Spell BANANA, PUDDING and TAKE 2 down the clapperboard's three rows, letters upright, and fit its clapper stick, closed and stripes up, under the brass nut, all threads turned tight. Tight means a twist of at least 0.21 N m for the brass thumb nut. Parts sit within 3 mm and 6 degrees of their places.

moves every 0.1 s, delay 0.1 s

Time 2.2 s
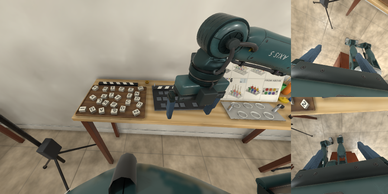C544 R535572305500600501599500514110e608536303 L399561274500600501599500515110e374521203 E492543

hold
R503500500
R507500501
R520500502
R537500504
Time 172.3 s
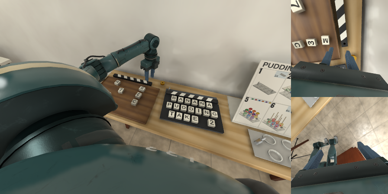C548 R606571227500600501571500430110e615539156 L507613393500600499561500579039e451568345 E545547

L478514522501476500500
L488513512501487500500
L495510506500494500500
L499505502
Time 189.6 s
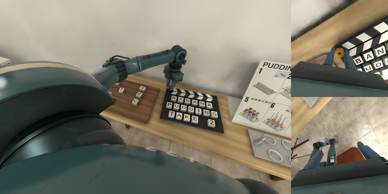C548 R606571227500600501571500430110e615539156 L541621379500600500546501411029e472568346 E545547

L500500499499549500500
L500500499499554501500
L500500499498555501500
L500500499498555501500
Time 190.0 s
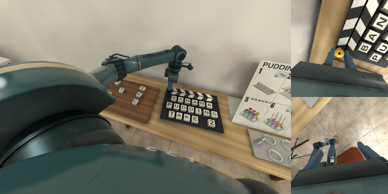C548 R606571227500600501571500430110e615539156 L541621379500600501476501403029e472567347 E545547

L500501499498555501500
L500501499498555501500e499493502
L500501499498555501500
L499501499499554500500
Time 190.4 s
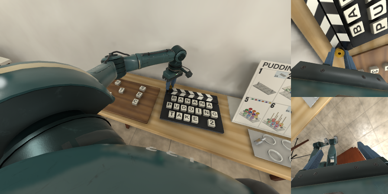C548 R606571228500600501571500430110e615539156 L541621379500600501413500450029e472565348 E545547

L499501499499554500500
L499501499498554501500
L499501499498555501500
L499501499499554501500
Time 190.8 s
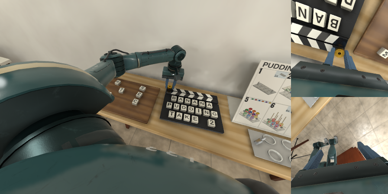C548 R606571227500600501571500430110e615539156 L541621379501600500404501528029e471563348 E545547

L499501499499553501500e500494502
L499501499499545501500
L499501499499534501500e500495501
L499501499499519501500
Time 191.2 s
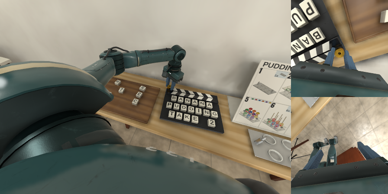C548 R606571227500600501571500430110e615539156 L541621379501600500445500584029e471561349 E545547

hold
hold
hold
L500500500500500500500
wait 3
L500500500500500500510
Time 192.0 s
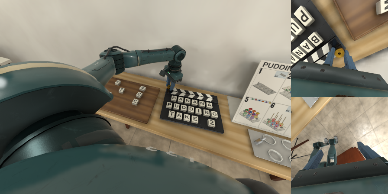C548 R606571227500600501571500430110e615539156 L541621379501600500455500589029e471560349 E545547

L500500500500500500508
hold
hold
L500500500500495500500
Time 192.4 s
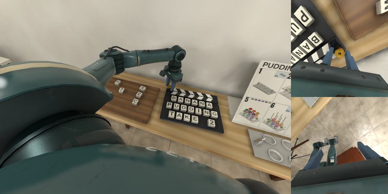C548 R606571227500600501571500430110e615539156 L541621379501600500455500589037e471560349 E545547

L499501500500484500500
L499501500500471500500
L500501500501459500500
L500500499501451500500
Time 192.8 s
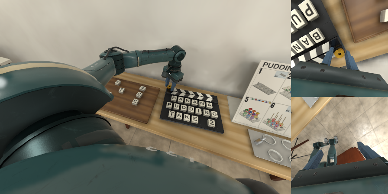C548 R606571228500600501571500430110e615539156 L540621379501600500436500577037e471561349 E545547

L500500499501448500500
L500500500501447500500
L501500500501447500500e500501499
L501500500501447500500
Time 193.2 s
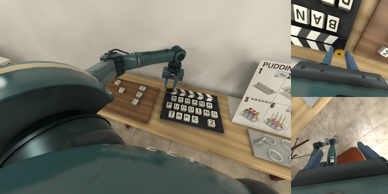C548 R606571228500600501571500430110e615539156 L540621378500600500401500513037e471563348 E545547

L500499500501447500500
L500500500501447500500
L501500500501447499500
L500500500501448499500
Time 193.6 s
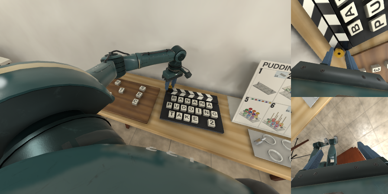C548 R606571227500600501571500430110e615539156 L541621378500600500421500439037e472564348 E545547

L500500500501447500500e501502499
L500500500501447500500
L500500501501448500500
L500500500501448500500
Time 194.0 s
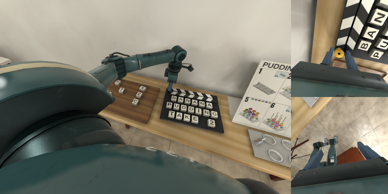C548 R606571228500600501571500430110e615539156 L541621378500600500486500401037e472566347 E545547

L500500500501447499500
L500500500501448499500
L500500500501448500500e501502499
L500500500501448500500
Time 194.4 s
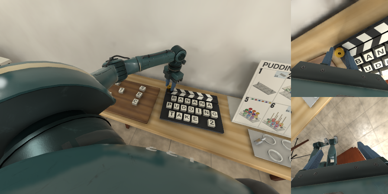C548 R606571228500600501571500430110e615539156 L540621378500600500560500420037e472569346 E545547

L500499500501448499500
L500500500501447499500
L501500500501447500500
L501500500501447500500
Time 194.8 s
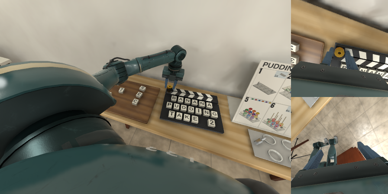C548 R606571227500600501571500430110e615539156 L540621378500600500599500484037e473570345 E545547

L500500500501448499500
L500500500501447499500e500504498
L500500500501447499500
L501500500501451500500
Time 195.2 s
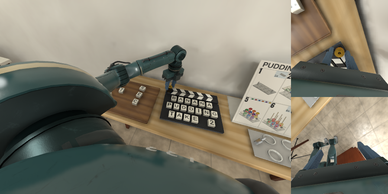C548 R606571228500600501571500430110e615539156 L541621378500600500581500559037e474573344 E545547

L500500500500460500500
L500500500500472499500
L500500500501486500500
hold
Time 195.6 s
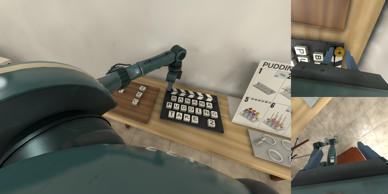C548 R606571228500600501571500430110e615539156 L541621378501600499534500594037e475575343 E545547

L500500500500500500500
hold
L500500500500500500485
hold
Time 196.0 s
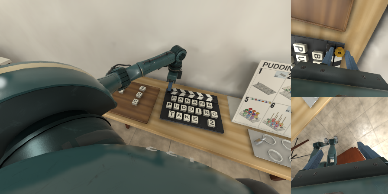C548 R606571228500600501571500430110e615539156 L541621378500600500530500595037e475576343 E545547

hold
hold
L500500500500505500500
L500500500499516500500
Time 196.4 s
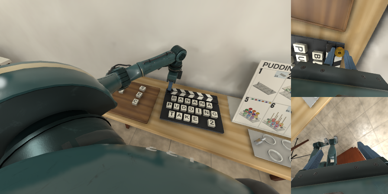C548 R606571227500600501571500430110e615539156 L541621378500600500530500595029e475576343 E545547

L500500500499528500500
L500500500499541500500
L500500500499549501500
L500500500499552501500e498490505
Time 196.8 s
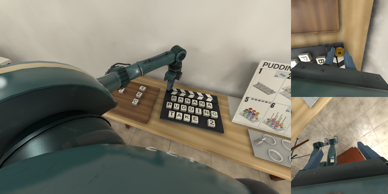C548 R606571228500600501571500430110e615539156 L541621378501600500565500576029e474575343 E545547

L500500501499553501500
L500500501499552501500
L500500501499552501500
L500501501499553501500
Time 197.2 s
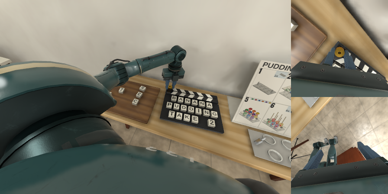C548 R606571228500600501571500430110e615539156 L541621378500600500600500510029e473571345 E545547

L500501501499553501500
L501501501499553501500
L501501501499553501500
L501501501499552500500e499492503
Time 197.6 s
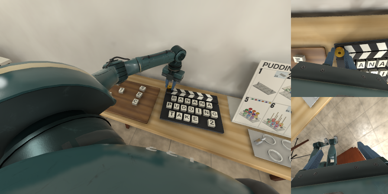C548 R606571228500600501571500430110e615539156 L540621378500600499577500436029e473569346 E545547

L501501500499553500500
L501501500499553500500
L501501500499553500500
L501501500499552500500
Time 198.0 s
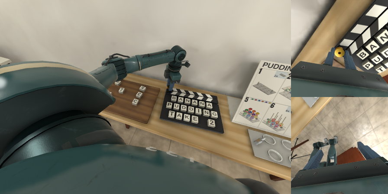C548 R606571228500600501571500430110e615539156 L540621379499600500510500401029e472567347 E545547

L501501499499553500500
L501501499499552501500
L501501499498553501500
L501501498498553501500e500494502
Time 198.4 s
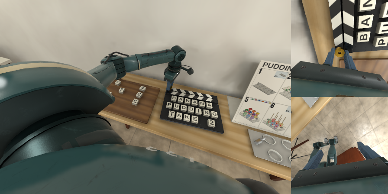C548 R606571227500600501571500430110e615539156 L540621379500600501438501422029e471565347 E545547

L500501498498553501500
L500501498498552501500
L500501498498553501500
L500501498498554501500
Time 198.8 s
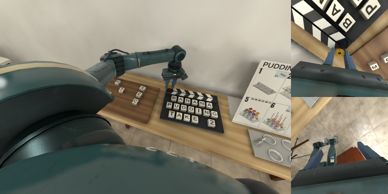C548 R606571227500600501571500430110e615539156 L541621379501600501401501488029e471563348 E545547

L499501498499554501500
L499501498499552501500
L499501498499549501500e501494502
L498501498499540501500
